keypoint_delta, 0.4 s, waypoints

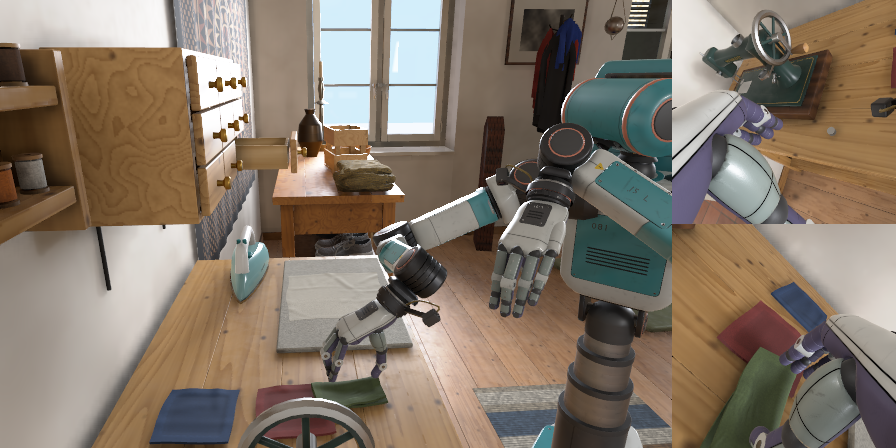R 31 513 702, -10 99 -2, -97 -11 -22, 67, tips 15 7 122, 21 88 123, 4 89 123, -12 89 119, -28 90 104. L 263 304 611, 0 100 0, 65 0 76, 93, tips 15 10 122, 21 -103 119, 4 -105 123, -13 -106 119, -28 -102 98. Camera 570, 0 31 95, 100 0 0

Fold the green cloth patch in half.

R509530504479507494474487493t500500500i500499500m500500500r500500500l500500500 L500500500500500500500500500
